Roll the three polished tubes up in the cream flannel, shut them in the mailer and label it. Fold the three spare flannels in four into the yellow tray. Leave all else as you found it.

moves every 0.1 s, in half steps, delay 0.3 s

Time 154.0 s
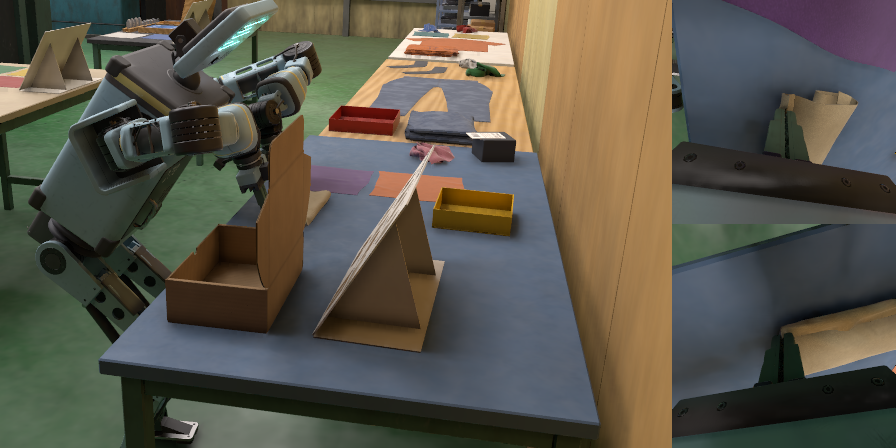C520 R463661708532594512516482597003e433592627 L475662753533594493593466483002e479586826

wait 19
R498504502 L499504506
R497506509 L499506506
R499504506 L499504504502500498500
hold
hold
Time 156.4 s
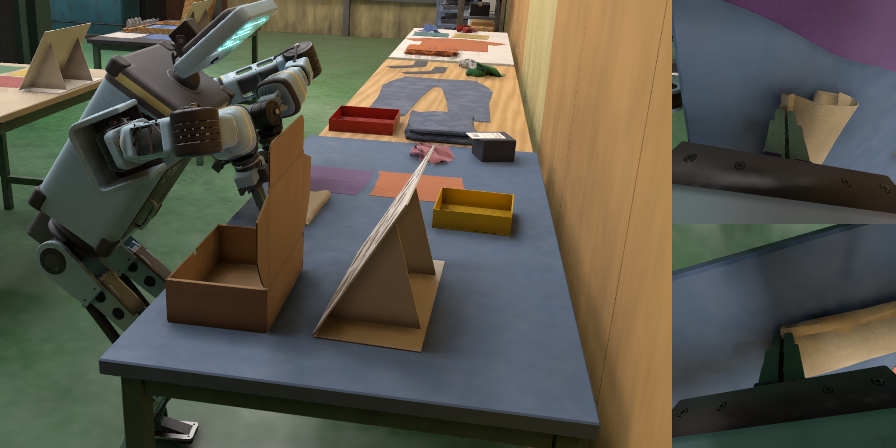C520 R463662709532594512516482597002e435592628 L475663753533594493593466483002e479586826

hold
hold
R498502500498500500507 L500500502502500500510
R494502501498500500516 L496500503502500500520
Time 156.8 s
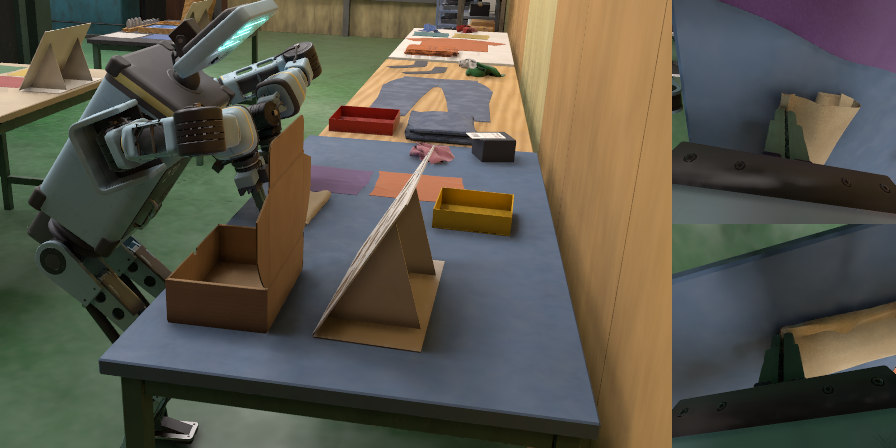C520 R463662710532594512516482597002e435592628 L475663753533594493592466482002e479586826

R494500501 L494500503
R496498501500498500506 L492498501500500500504
Re498494502 L490490504
R500500500500500500500 L489484504
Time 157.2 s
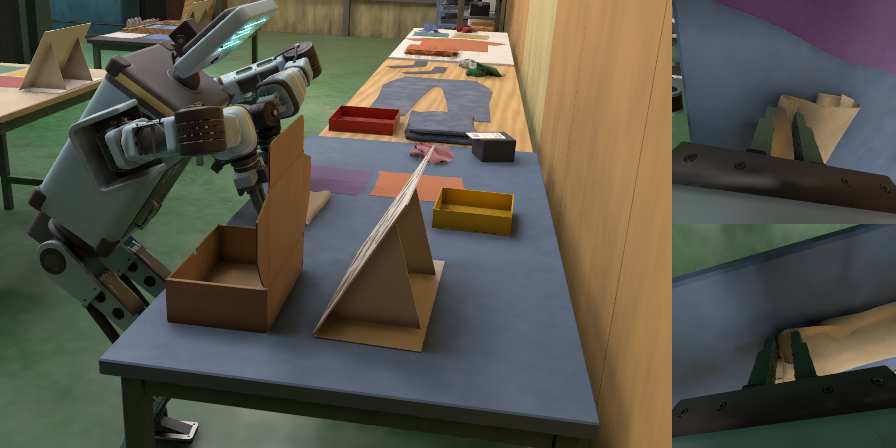C520 R462663710532594511516483597018e436592629 L474663754534594494592466482022e479586826

hold
hold
L500500500
hold
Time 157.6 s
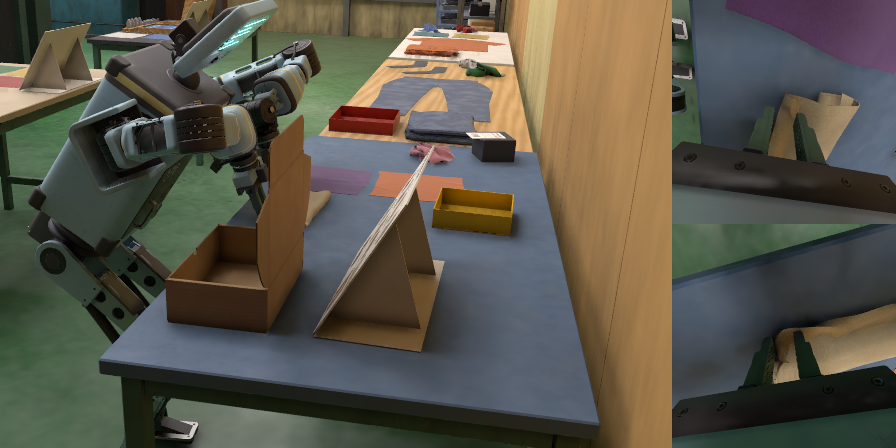C520 R461662710532594511516483597024e435591629 L472661754534594494592466482026e479584826

R502498502500498500512 L501498504500498500505
R513492506496488503500 L507490517498490502500
R526486510492476503516 L511480531497482507500
R533484513490470504500 L512476536495478507500
R533486513489470504506 L512476534495478507500
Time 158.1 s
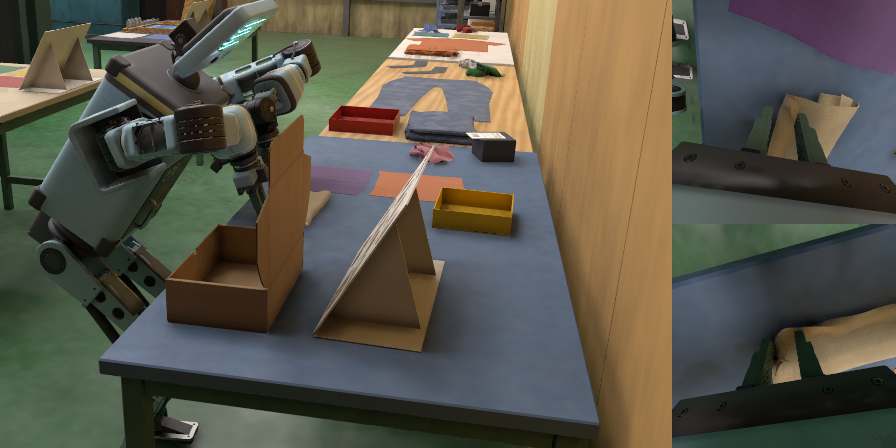C520 R463662710531594512512484598036e436591629 L473660756533594494593467485031e478584828

R530488511489470506500 L512476533495478507500
R528488511491470506506 L514478532495478507500
R528490511490470504500e514488520 L512480533497478509500
R528492511490470504506 L510480533497478509500e491520540
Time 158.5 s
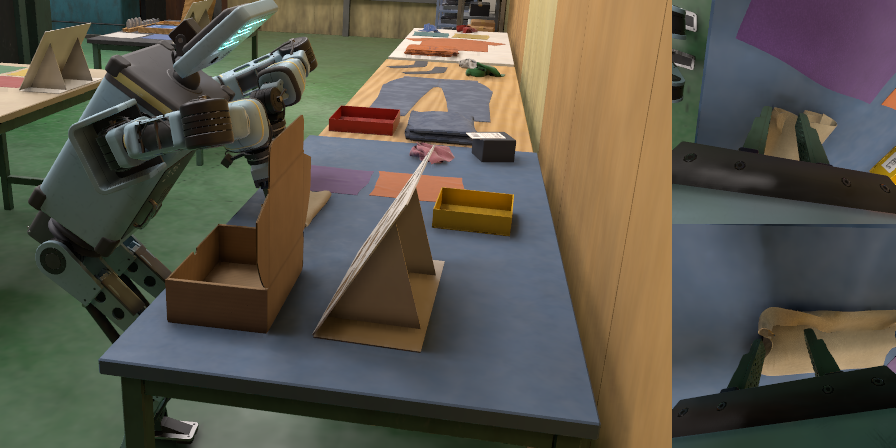C520 R470658713525596510490492599049e439589633 L476654764528596496596472502031e475584839

R526492512491470506500 L509482531497478507500
R524494512491470506506 L511484531497478507500
R524496510490470504500 L509484529495478507500
R524496510490470504507 L507486529495478507500
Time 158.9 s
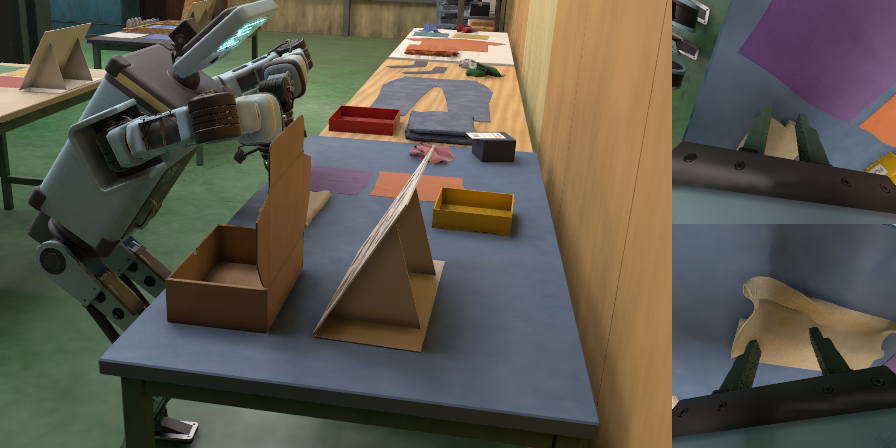C520 R476656716519598509467498594061e442588638 L478650771523597497596478520031e472586848

R524496512490470504500 L507488529497478507500
R522498512490470504506 L507488527497478507500
R520500511491470506500 L506490525495478507500
R520500511491470506504 L504492526495478509500
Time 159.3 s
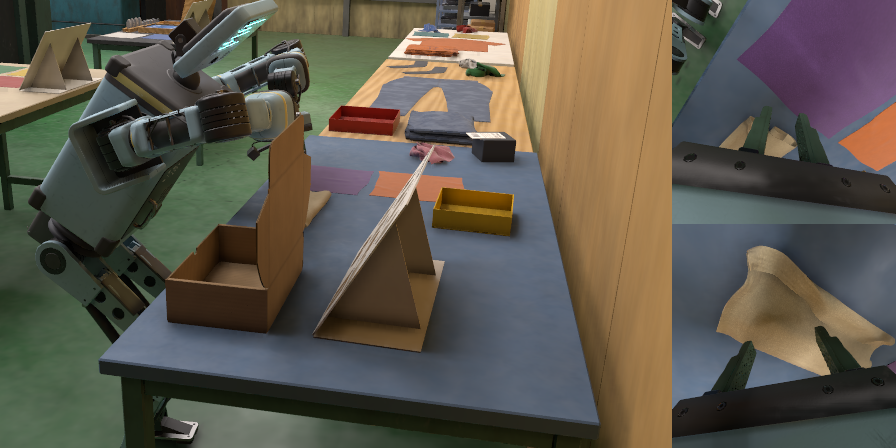C520 R481655718514599506446503584074e447588644 L480647778518598498592484536031e468588856

R520500513492470503500e515498526 L504492526499480508500
R520502513494468503504 L504492526501482506500e495520517
R518504513497468505500 L502494524501482506500
R516508513499470504504 L504496524499482508500
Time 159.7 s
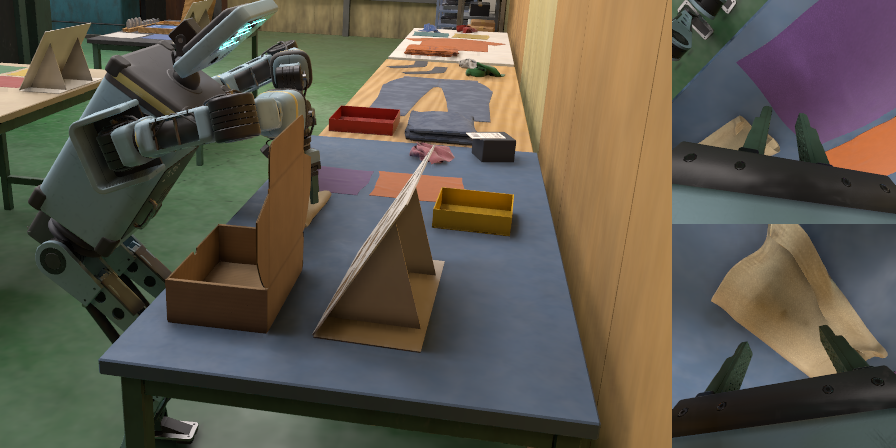C520 R485655721509600502428506569084e451589649 L481645784513599498585490551031e465589861

R516510513499470504500 L504494524499482508500
R516510513497468505504 L502496522501482508500
R514512514497468505500 L501496520501482506500
R514514514499468504504 L503496520501482506500
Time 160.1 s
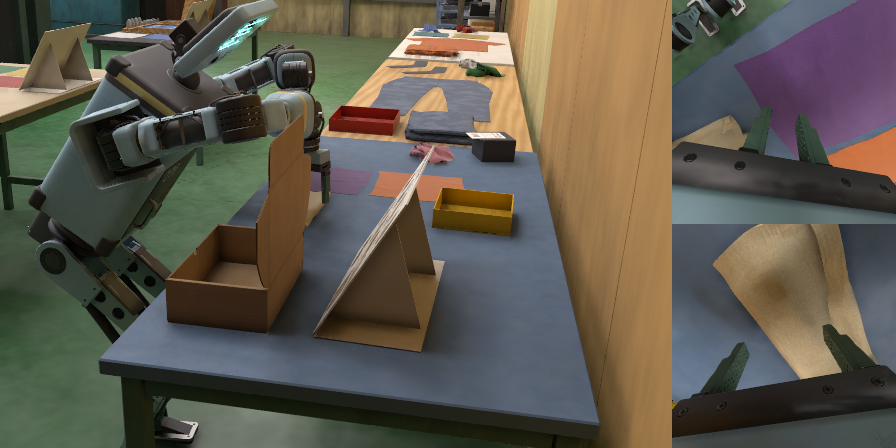C520 R489657724505600502413504549092e454592653 L482643789507600499578495563031e463592865

R514514512499470504500 L501498520501482508500
R512514512497472505500 L501500518499484508500
R507510507498482502500 L502500512499490504500
Re501496504
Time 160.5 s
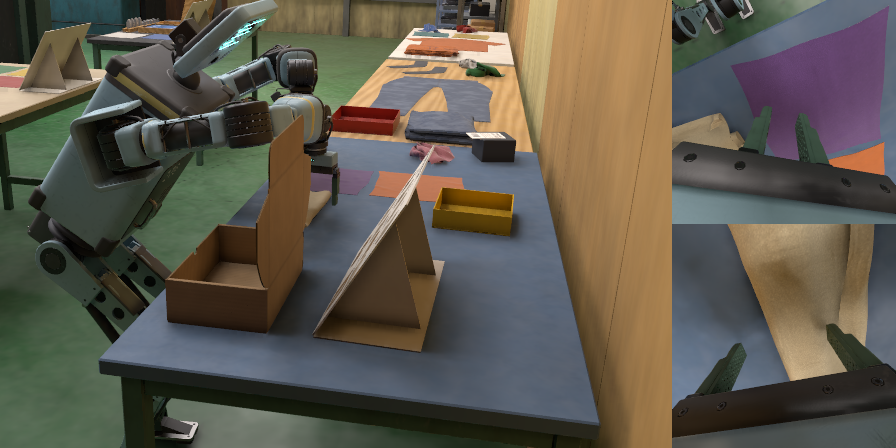C520 R492660727501600501404501527100e457596658 L482643794502600500568499573031e461593867

R500500500500500500500
hold
R498500500500500500492 L500500500
R492496501500504500500
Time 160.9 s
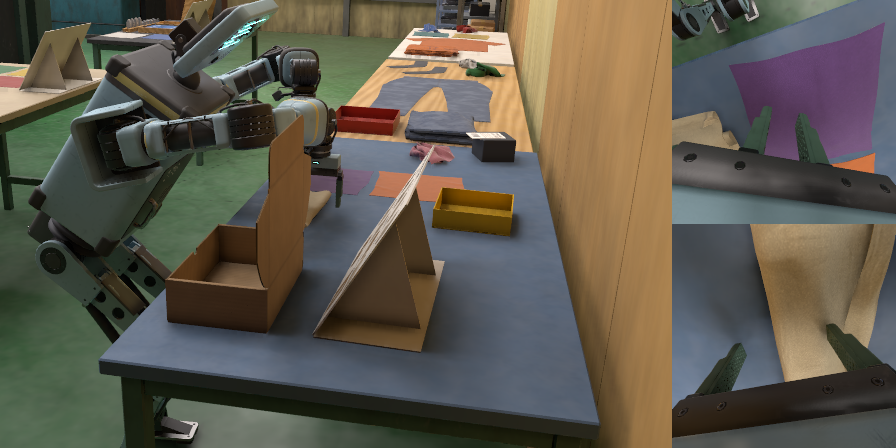C520 R493661728500600500402500519100e458596660 L482643795500600500565500576031e460594869

R484492503500508500491
R483494505500506500500
R483498505500504500496
R486502502
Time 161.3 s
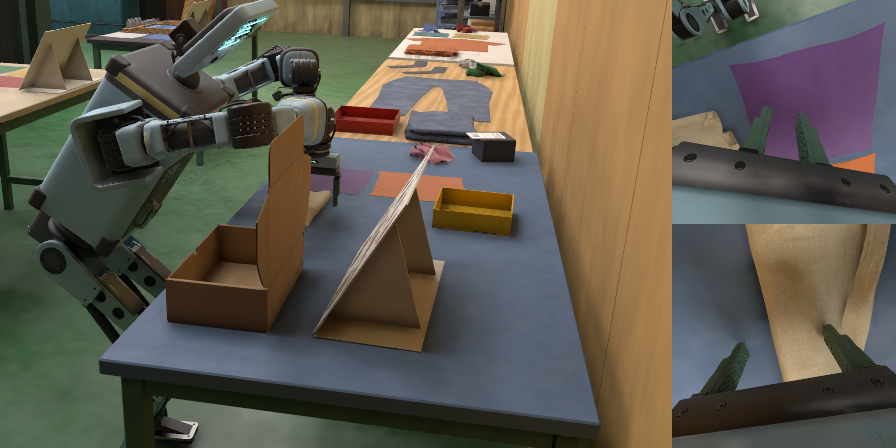C520 R491660728500600500402500521088e457595659 L482643795500600500565500576031e460594869

R490504502500502500500
R494506501
R498508500
R500510500
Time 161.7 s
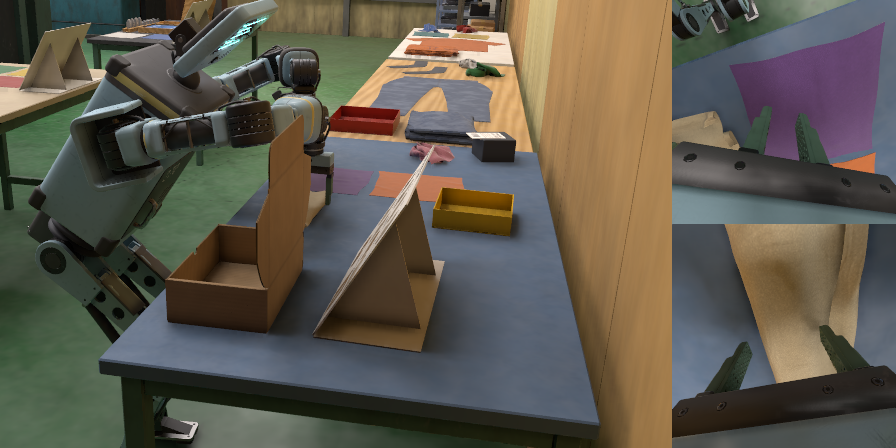C520 R488660729500600500403500524084e457595659 L482643795500600500565500576031e460594869

R500512500
R500516500
R500516500
hold
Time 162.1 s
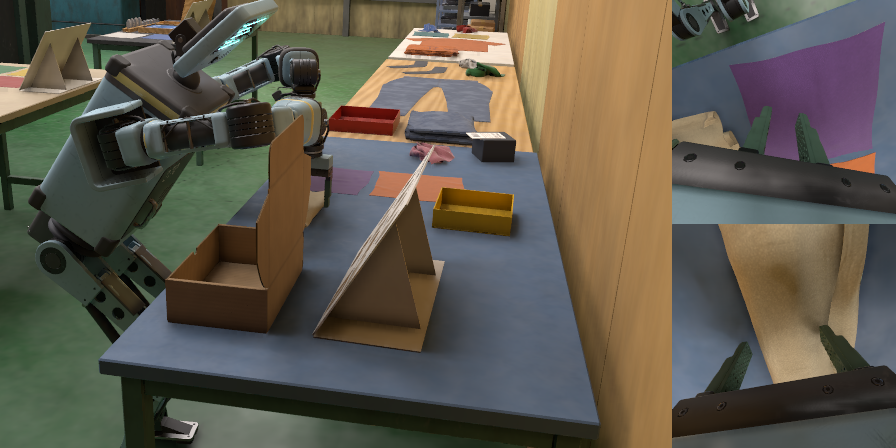C520 R488663729500600500403500524084e457596659 L482643795500600500565500576031e460594869

R500502500
hold
hold
R500500500500500500493
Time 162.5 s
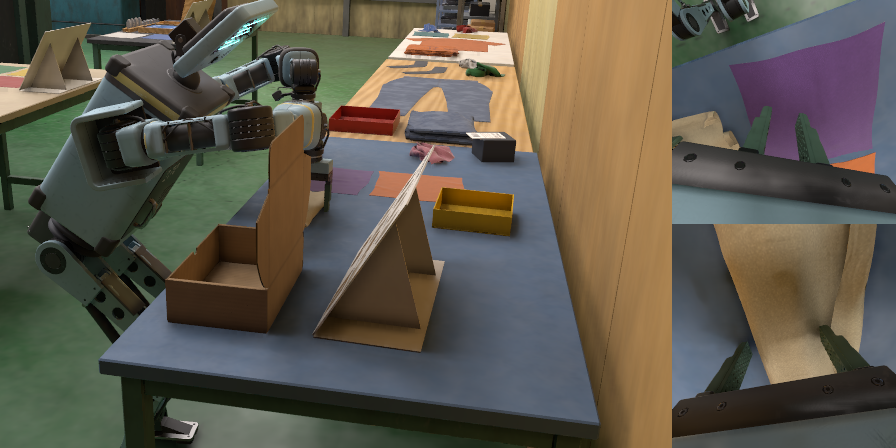C520 R488665729500600500403500524084e458597659 L482643795500600500565500576031e460594869

hold
R500500500500500500493
hold
R500500500500500500493
hold
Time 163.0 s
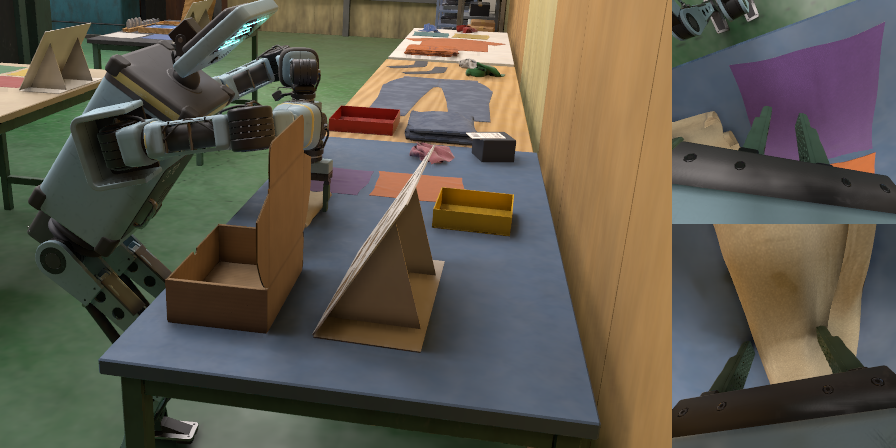C520 R488665729500600500403500524070e458597659 L482643795500600500565500576031e460594869

R500500500500500500493
hold
R500500500500500500493
hold
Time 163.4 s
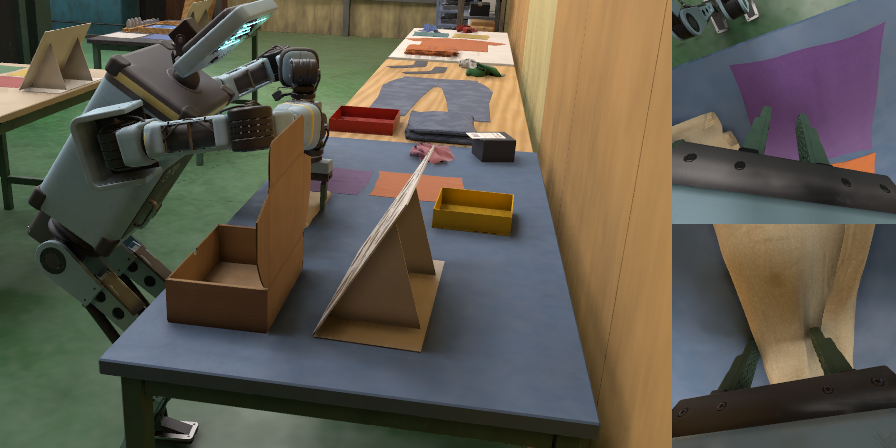C520 R488665729500600500403500524057e458597659 L482643795500600500565500576031e460594869

R500502500500500500493
hold
hold
hold
